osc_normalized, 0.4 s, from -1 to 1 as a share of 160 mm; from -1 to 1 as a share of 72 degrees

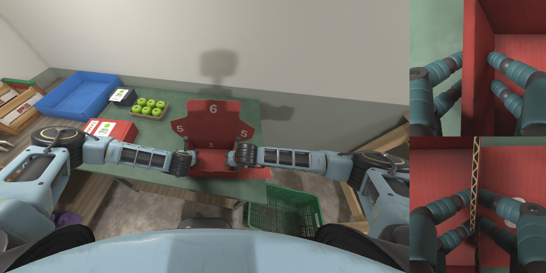R 412 -143 20, 34 0 -94, -4 -100 -1, 0, tips 19 -8 128, 19 5 127, -19 6 126, -19 -6 126. L 430 79 43, 57 1 -82, -4 -100 -4, 18, tips 19 18 130, 19 -17 130, -19 -18 130, -19 23 131. Base. Head 0 55. Camera 122 0 640, 58 0 -82, 0 -100 0

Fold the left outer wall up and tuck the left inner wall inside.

[0.000, 0.000, 0.000, 0.000, 0.000, 0.000, 1.00, 0.000, 0.000, 0.000, 0.000, 0.000, 0.000, 0.000, 0.000, 0.000, 0.000, 0.000, 0.000, 0.012, 0.017, -0.014, 0.000, 0.000, -0.005, 1.00, 0.000, -0.106, -0.060, 0.000, 0.145, -0.108, 0.000, 0.144, -0.099, 0.000, -0.151, -0.106, 0.000, 0.000, 0.000, 0.000, 0.000]
